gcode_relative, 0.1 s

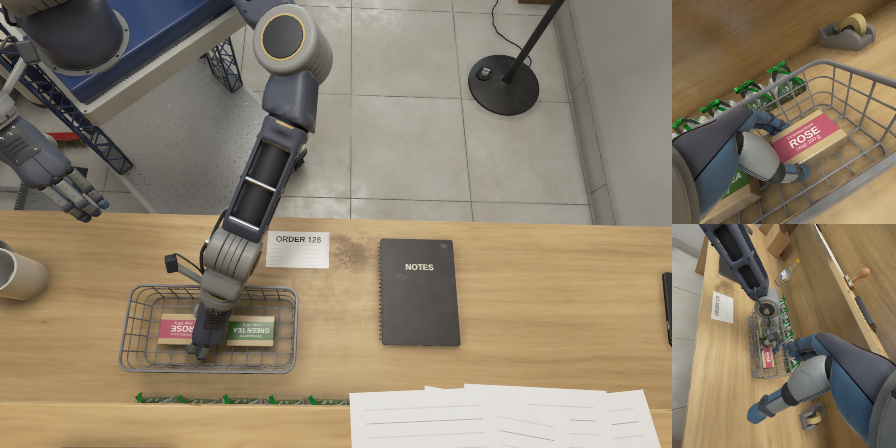R 492 -288 1025, 0 0 -100, 100 0 0, 81, tips 13 -10 103, 18 89 104, 3 90 105, -11 90 102. L 703 -334 776, -32 -30 -90, -71 70 2, 49, tips 12 -10 105, 21 -71 105, 5 -72 105, -9 -36 47. Camera 903 -210 1571, -20 25 -95, 70 72 4

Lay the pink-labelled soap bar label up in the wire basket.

T2 G91 G1 X0.0 Y0.0 Z0.0 A0.0 B0.0 C0.0 S36.5
T2 M100 (thumb) -0.5 9.6 1.0
T2 M100 (index) 0.5 -5.5 0.0
T2 M100 (middle) 0.0 -5.0 0.5
